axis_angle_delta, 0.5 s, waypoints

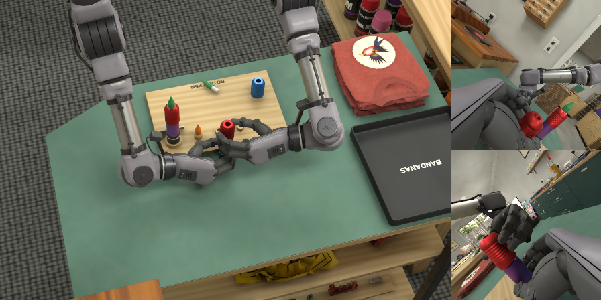R 245 51 859, -59 77 -23, 80 61 1, 22, tips 15 28 124, 22 66 125, 5 65 125, -12 43 55, -28 40 51. L 248 59 924, -75 -62 -24, -64 77 0, 38, tips 16 -21 124, 23 -75 125, 5 -74 125, -11 -41 62, -27 -38 56. Base. Camera 1181 -223 2321, -53 16 -83, 25 97 3

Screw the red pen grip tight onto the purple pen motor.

right position: -0.3 0.0 -0.2; rotation: -0.58 0.81 0.07 0.4; gripper: 0.8; thumb: 0.7 4.5 -2.5; index: -0.2 -2.4 -0.9; middle: 0.0 -2.2 -1.0; ring: 0.0 -0.1 0.1; little: 0.0 0.0 0.0
left position: -1.0 0.8 -0.3; rotation: -0.01 0.00 1.00 59.3; gripper: 3.9; thumb: -0.1 0.1 0.0; index: 0.0 0.0 0.0; middle: 0.0 0.0 0.0; ring: 0.0 0.0 0.4; little: 0.0 0.0 0.3
base: 0.0 0.0 0.0
